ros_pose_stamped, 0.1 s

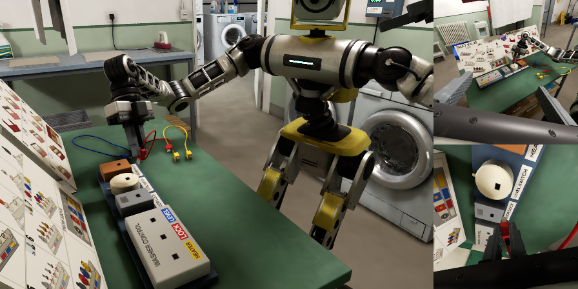R 549 -164 124, 14 47 -87, -96 -17 -24, 13. L 210 257 425, 68 -67 -31, -74 -61 -30, 110. Base. Camera 918 472 461, -64 -64 -41, -70 71 -1
right_pose: {position: {x: 0.5494, y: -0.1642, z: 0.1240}, orientation: {x: -0.758, y: 0.602, z: 0.094, w: 0.234}}
right_gripper: {position: 0.0129}
left_pose: {position: {x: 0.2103, y: 0.2570, z: 0.4251}, orientation: {x: 0.691, y: -0.422, z: 0.572, w: 0.134}}
left_gripper: {position: 0.1100}
base: {forward: 0.0000, left: 0.0000, turn_left: 0.000}

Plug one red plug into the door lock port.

right_pose: {position: {x: 0.5673, y: -0.1408, z: 0.1303}, orientation: {x: -0.671, y: 0.689, z: 0.135, w: 0.238}}
right_gripper: {position: 0.0000}
base: {forward: -0.0002, left: 0.0000, turn_left: 0.000}
